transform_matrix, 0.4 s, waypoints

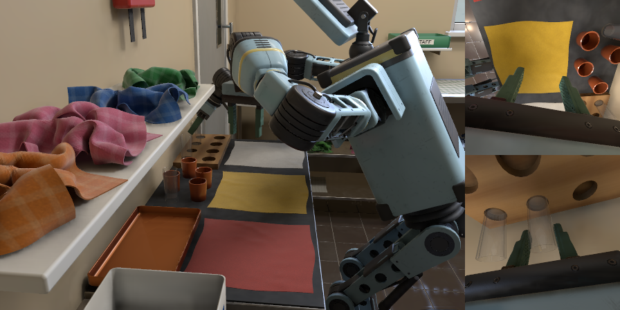R 660 83 75, 55 17 -82, -30 96 0, 38. L 329 372 187, 0 0 -100, 100 1 0, 59. Base. Camera -96 1319 498, 41 -84 -34, -90 -44 -1
right matrix: -0.783 -0.295 0.548 0.660 -0.239 0.955 0.173 0.083 -0.574 0.005 -0.819 0.075; gripper: 0.038
left matrix: -0.015 1.000 0.001 0.329 1.000 0.015 0.005 0.372 0.005 0.001 -1.000 0.187; gripper: 0.059
base: 0.000 0.000 0.000

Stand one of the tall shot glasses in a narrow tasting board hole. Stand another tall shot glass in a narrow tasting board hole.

right matrix: -0.778 -0.308 0.547 0.661 -0.249 0.951 0.181 0.084 -0.576 0.005 -0.817 0.074; gripper: 0.054
left matrix: -0.015 1.000 0.001 0.328 1.000 0.015 0.005 0.372 0.005 0.001 -1.000 0.187
